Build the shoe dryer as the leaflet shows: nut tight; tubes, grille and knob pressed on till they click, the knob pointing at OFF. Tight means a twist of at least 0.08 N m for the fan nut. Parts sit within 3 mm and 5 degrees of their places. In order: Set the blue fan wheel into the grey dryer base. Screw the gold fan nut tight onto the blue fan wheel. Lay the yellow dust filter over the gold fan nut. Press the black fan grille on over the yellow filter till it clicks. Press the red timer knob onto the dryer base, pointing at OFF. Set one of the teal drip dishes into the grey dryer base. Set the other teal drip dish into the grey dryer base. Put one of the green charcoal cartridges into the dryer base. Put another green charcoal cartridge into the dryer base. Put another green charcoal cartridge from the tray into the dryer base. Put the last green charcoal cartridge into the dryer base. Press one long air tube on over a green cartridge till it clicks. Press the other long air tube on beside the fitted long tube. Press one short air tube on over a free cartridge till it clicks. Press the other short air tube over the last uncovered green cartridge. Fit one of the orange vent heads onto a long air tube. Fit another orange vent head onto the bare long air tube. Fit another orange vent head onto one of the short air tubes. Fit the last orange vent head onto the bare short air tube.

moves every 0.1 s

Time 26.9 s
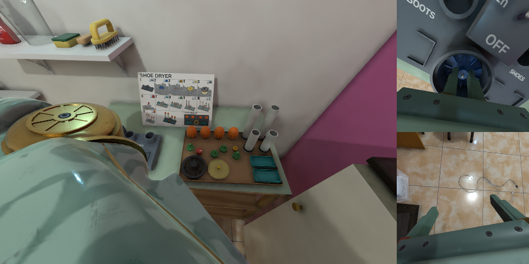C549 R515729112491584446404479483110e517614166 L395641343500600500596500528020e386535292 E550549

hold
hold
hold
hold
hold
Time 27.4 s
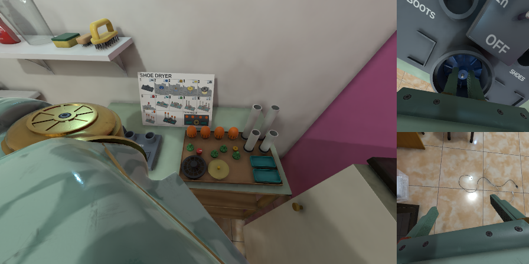C549 R515729112491584446404479483110e517614165 L395641343500600500596500528020e387535292 E550549

L501500500500500500513
hold
hold
hold
L500497500
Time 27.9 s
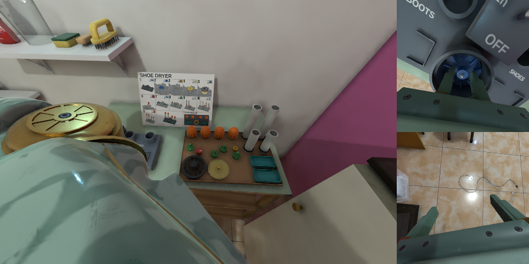C549 R515729112491584446404479483110e517614165 L395641343500600500596500528033e387535292 E550549

L500489500
L500479500
L502467500e501480489
L510462501500501500500e502478489
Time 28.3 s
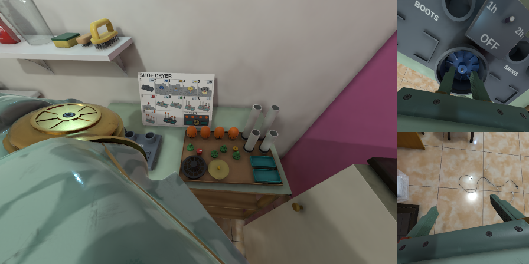C549 R515729112491584446404479483110e517614165 L396633343500600501596500528033e387529289 E550549

L528474502501505500500e503484498
L547490503501508500500e504491512
L557501505502509500500e504499522
L557504505502509500500e505504527
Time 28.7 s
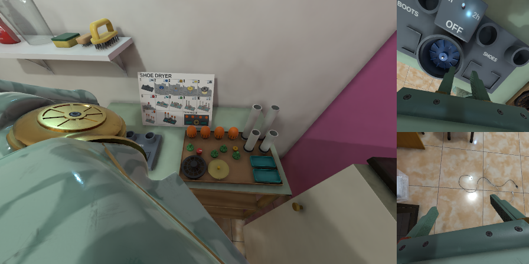C549 R515729112491584446404479483110e517614165 L412626344499600502598500519033e388525293 E550549

L557505504502509500500e506508531
L557505503502509500500e508511534
L557505504502509500500e510514537
L557505504502509499500e514517540
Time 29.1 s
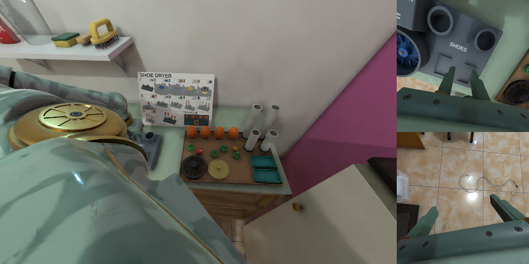C549 R515729112491584446404479483110e516614165 L436628346499600505600500506033e392529307 E550549

L557505505503509499500e518519542
L557504505503509499503e522519543
L557504504502509500500e527521544
L557505504502509500500
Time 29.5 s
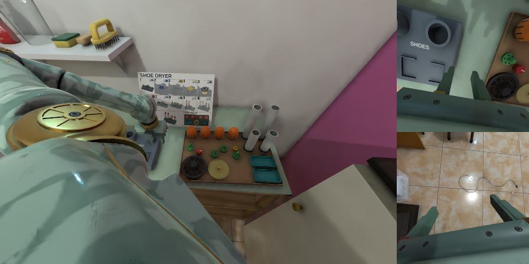C549 R515729112491584446404479483110e517614165 L460630348501600509600500493036e401537325 E550549

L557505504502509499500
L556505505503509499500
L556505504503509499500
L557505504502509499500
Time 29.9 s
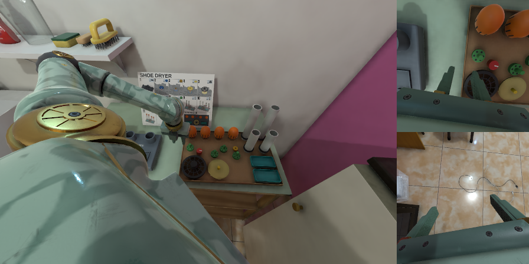C549 R515729112491584446404479483110e516614165 L483632350502599512598500480036e417546341 E550549

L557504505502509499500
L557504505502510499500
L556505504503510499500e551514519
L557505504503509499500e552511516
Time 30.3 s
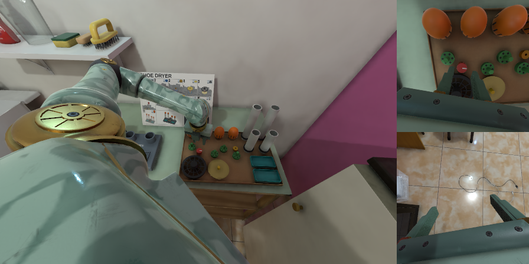C549 R515729112491584446404479483110e517614165 L507635351505599514594500467036e438554351 E550549

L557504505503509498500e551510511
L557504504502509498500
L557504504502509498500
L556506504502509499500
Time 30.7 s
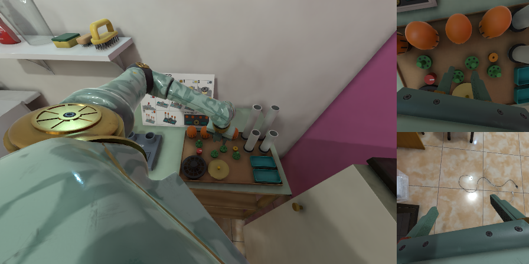C549 R515729112491584446404479483110e517614165 L531637353509598516589500455036e460558354 E550549

L554507504502509499500
L547510504502508498500
L531514503
L515515501501502499500
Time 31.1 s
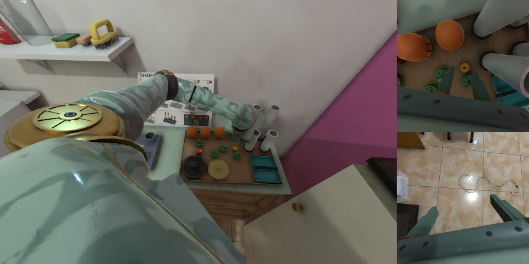C549 R515729112491584446404479483110e517614165 L551641354511598517584500446036e477563352 E550549

L504510501
hold
hold
hold
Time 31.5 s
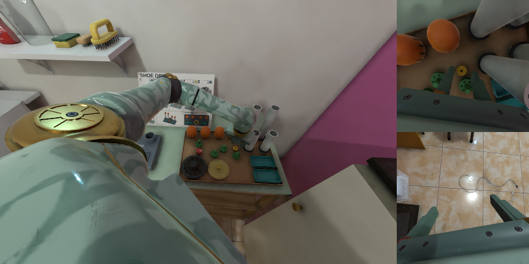C549 R515729112491584446404479483110e517614165 L552644355512598518584500445036e478565351 E550549

hold
hold
L499499500
L498499500
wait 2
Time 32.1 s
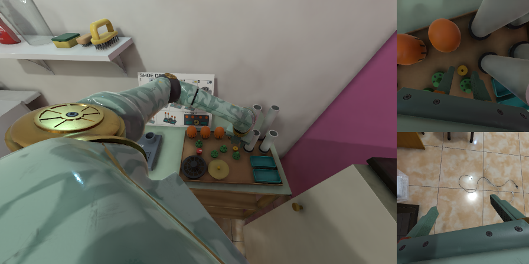C549 R515729112491584446404479483110e517614165 L551643355512598518584500445036e478565351 E550549

L500501500
L500505499
L500510498500501500500
L500515498
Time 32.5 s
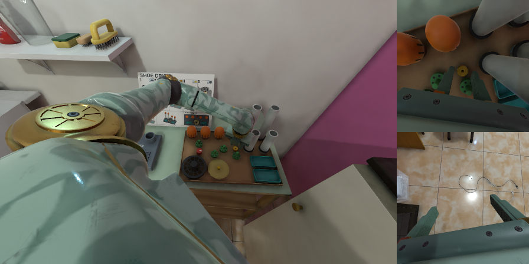C549 R515729112491584446404479483110e517614165 L551646354512598518583500445036e478566351 E550549

L500517499
L500515499
L500511499
L499507500
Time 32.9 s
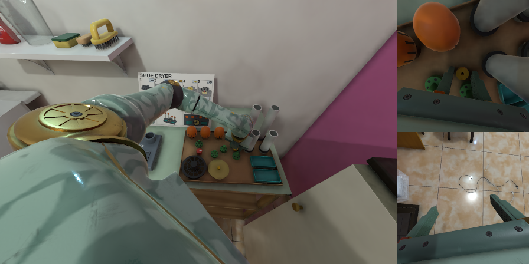C549 R515729112491584446404479483110e517614165 L551652354512598518583500445036e479569350 E550549

hold
hold
L500499500500500500465
hold
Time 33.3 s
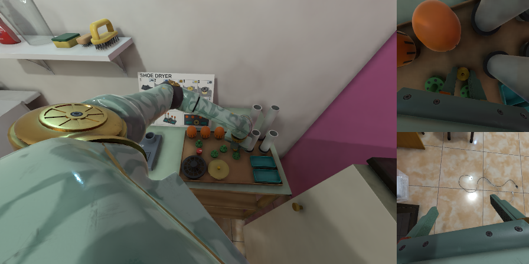C549 R515729112491584446404479483110e517614165 L551653354512598518583500445024e479570349 E550549

hold
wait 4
L500490499
L499479500e497486506
L493466500501497500500
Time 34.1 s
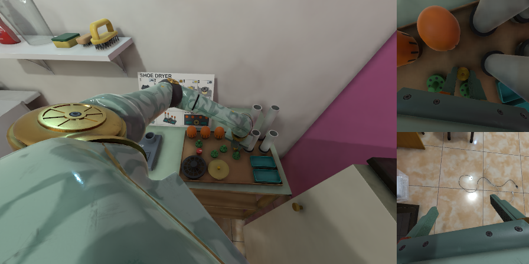C549 R515729112491584446404479483110e517614165 L551649354512598518583500445024e478567351 E550549

L484460499500493500500
L471465498500487500500
L459476498500483501500
L454485498500480501500
